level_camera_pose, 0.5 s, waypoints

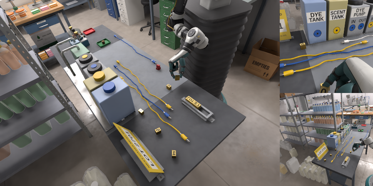R 121 602 645, -1 81 -58, -100 0 2, 9, tips 15 29 124, 16 63 125, 6 44 66, -10 41 58, -21 40 53. Base. Camera 685, -10 74 67, 99 14 0
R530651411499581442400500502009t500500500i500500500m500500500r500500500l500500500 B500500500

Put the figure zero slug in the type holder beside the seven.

R547650376526582449411499454000t502511498i501489497m500500498r500501499l500501499
